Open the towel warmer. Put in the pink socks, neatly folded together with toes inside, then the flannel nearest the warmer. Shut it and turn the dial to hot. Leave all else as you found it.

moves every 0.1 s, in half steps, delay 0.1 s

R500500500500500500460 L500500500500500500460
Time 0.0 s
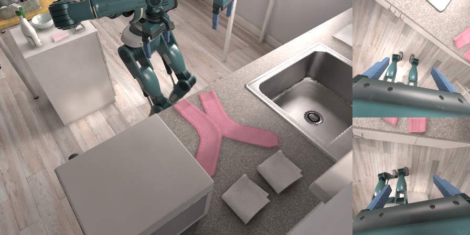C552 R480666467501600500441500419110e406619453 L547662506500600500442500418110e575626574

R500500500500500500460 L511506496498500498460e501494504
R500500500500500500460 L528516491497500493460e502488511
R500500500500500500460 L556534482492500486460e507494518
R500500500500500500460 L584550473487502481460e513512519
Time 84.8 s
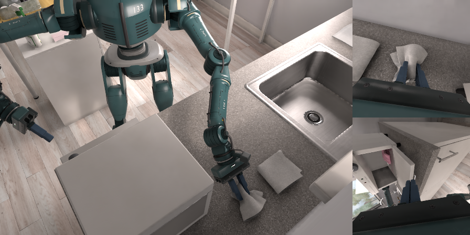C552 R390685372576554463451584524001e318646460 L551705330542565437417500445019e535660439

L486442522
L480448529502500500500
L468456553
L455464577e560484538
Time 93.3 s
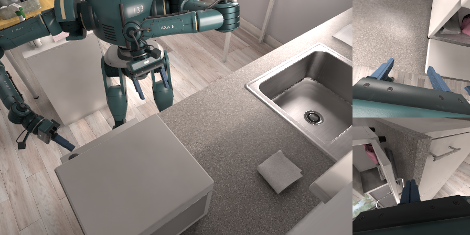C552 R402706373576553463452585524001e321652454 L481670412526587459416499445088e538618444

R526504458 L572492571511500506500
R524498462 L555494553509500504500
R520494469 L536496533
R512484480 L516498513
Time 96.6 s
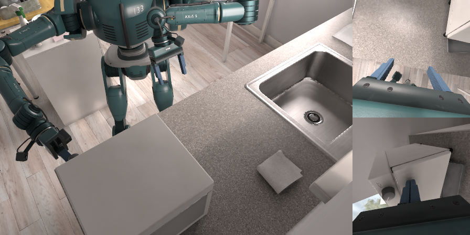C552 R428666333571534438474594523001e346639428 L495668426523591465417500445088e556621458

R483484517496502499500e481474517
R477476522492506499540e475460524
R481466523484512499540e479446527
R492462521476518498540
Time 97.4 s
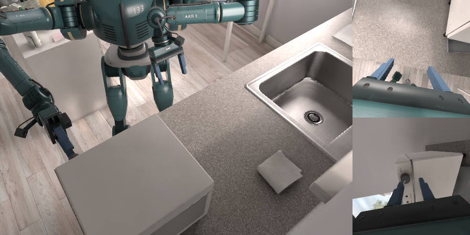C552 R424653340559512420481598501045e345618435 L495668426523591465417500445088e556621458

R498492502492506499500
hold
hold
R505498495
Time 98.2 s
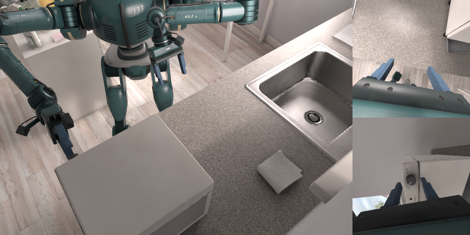C552 R426650337555507417481598496050e347618434 L495668426523591465417500445088e556621458

R517494473e517514483
R512496482
R508498489
hold
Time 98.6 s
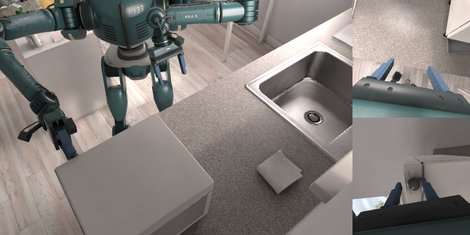C552 R429649333555507417481598495050e351621430 L495668426523591465417500445088e556621458

hold
hold
R500500500500500500493
hold
R500500500500500500493
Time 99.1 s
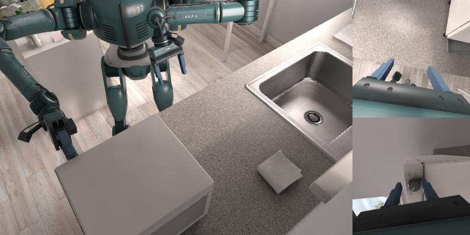C552 R429649332556507417481598495047e351621430 L495668426523591465417500445088e556621458

R500500500500500500493
R500496500500500500493
hold
R502496500
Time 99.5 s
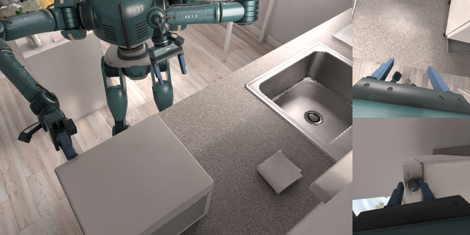C552 R429650332555507417482598496040e351621430 L495668426523591465417500445088e556621458

hold
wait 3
R502496500501500492500
R502496500509500483500
R502494500520500467500
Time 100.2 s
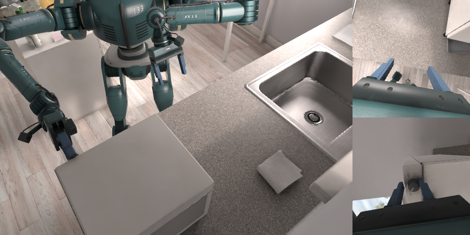C552 R429650332555507417484599498040e351621430 L495668426523591465417500445088e556621458

R504492503529500453500
R504490503535500444500
R504488503538500440500
R496490497540502440500
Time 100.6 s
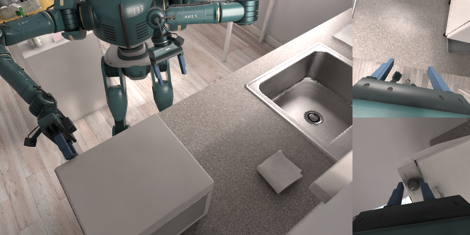C552 R430650333558507419513598517041e348628430 L495668426523591465417500445088e556621458

R489494492540504438500
R482500488542506437500
R487500492543504435500
R485506491545504435500
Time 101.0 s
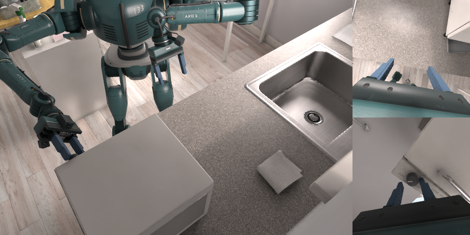C552 R431648334561504421549576542040e345636429 L495668426523591465417500445088e556621458

R486514489544504437493
R491520492546502441500
R493518493535502454493
R493512493519502477495
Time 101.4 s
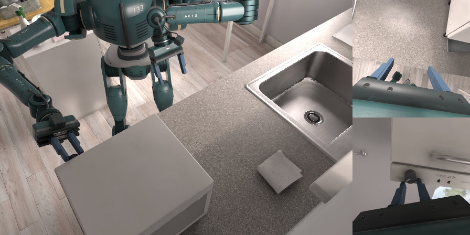C552 R430647333562500421574533558029e344645430 L495668427523591465417500445088e556621458

hold
hold
R500502498500500500500
hold
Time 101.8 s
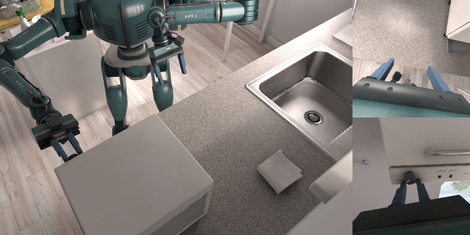C552 R430647333562499421577521560027e344647430 L495668426523591465417500445088e556621458

hold
hold
hold
R500502498500500500523
hold
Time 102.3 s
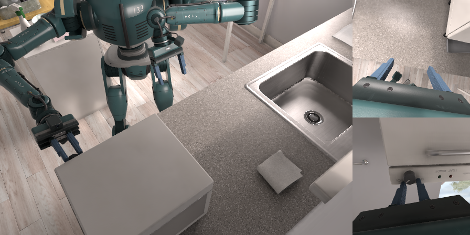C552 R430647333562499422577521560027e343647430 L495668426523591465417500445088e556621458

R498502498
hold
hold
hold
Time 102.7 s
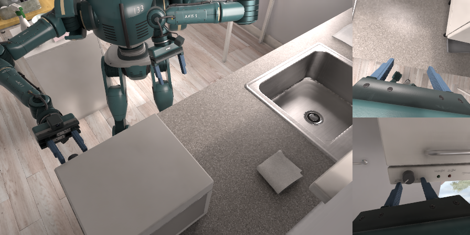C552 R430647334562498422577521561049e343647430 L495668426523591465417500445088e556621458

hold
R494504497
R494504501
R489506514
R480504531
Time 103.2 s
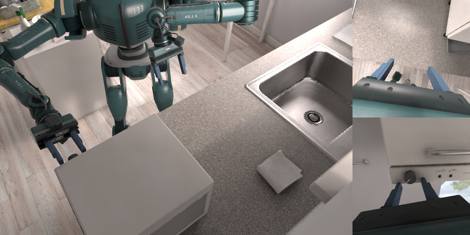C552 R429647334562498422577521560050e343647430 L495668426523591465417500445088e556621458

R469504547
R460506560
R454510569
R452510572
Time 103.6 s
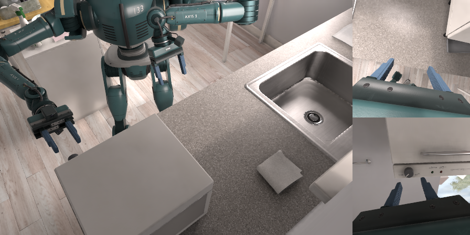C552 R422648344562499421577521560050e335647437 L495668426523591465417500445088e556621458

R460508562
R474506542
R488504522
hold
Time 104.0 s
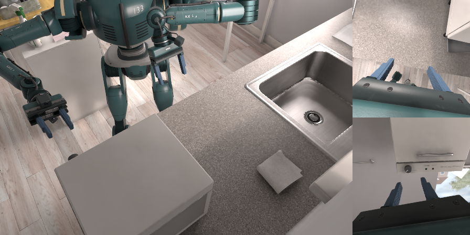C552 R415650356562499421577521560050e325648448 L495668426523591465417500445088e556621458

hold
hold
hold
hold
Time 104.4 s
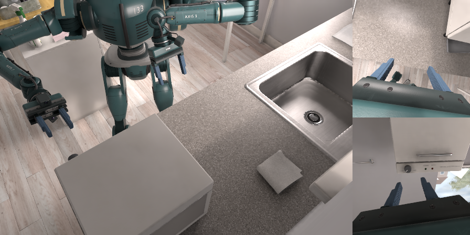C552 R415650356562499422577521560050e325648449 L495668426523591465417500445088e556621458

hold
hold
hold
hold
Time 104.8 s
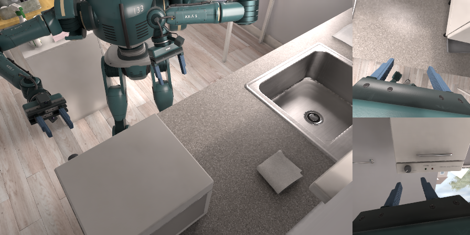C552 R415650356562499422577521560050e325648449 L495668426523591465417500445088e556621458

done
